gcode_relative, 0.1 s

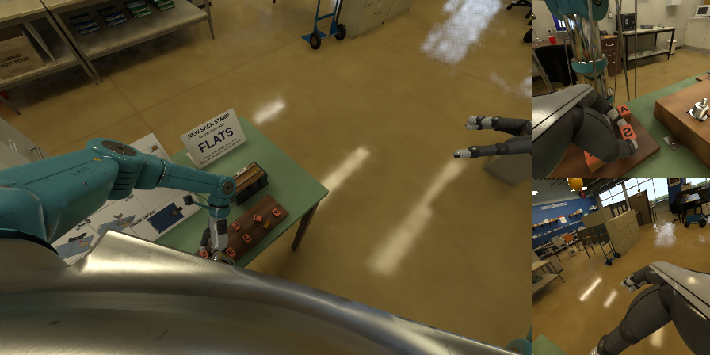R 492 -293 398, 33 79 -52, 91 -40 -4, 96, tips 15 -12 123, 21 106 124, 4 106 125. L 191 242 35, -46 41 -79, 67 75 0, 11, tips 15 -28 124, 15 -64 125, 6 -44 72. Base. Head 16 57. Camera 86 19 725, 52 15 -84, 27 -96 0

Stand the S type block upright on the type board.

T2 G91 G1 X3.8 Y-0.2 Z11.0 A0.0 B0.0 C3.0 S0.0
T2 M100 (middle) 0.0 0.0 -1.2
